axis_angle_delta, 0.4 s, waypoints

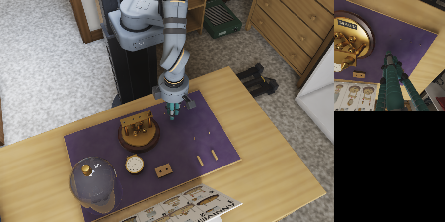R 500 -35 83, 1 0 -100, -84 54 -1, 16. Base. Camera 1005 -293 975, -49 23 -84, 41 91 0

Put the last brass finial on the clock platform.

position: 0.0 -0.9 8.2; rotation: -0.01 0.02 1.00 24.8; gripper: 0.0
